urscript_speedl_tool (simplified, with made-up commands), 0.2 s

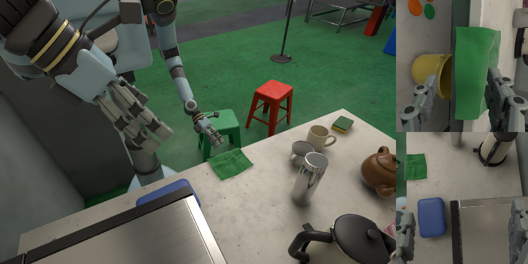R -89 225 284, 51 85 15, 37 -6 -93, 104. L 43 763 744, 54 51 -67, 22 -85 -47, 61. Camera 768, -5 67 74, 100 7 0

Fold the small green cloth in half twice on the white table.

right: speedl(in_tool([0.000, 0.000, 0.000, 0.00, 0.00, 0.00]), a=5)
right: rq_move(1)
left: speedl(in_tool([0.001, -0.001, 0.014, -0.22, 0.01, -0.02]), a=5)
left: rq_move(106)
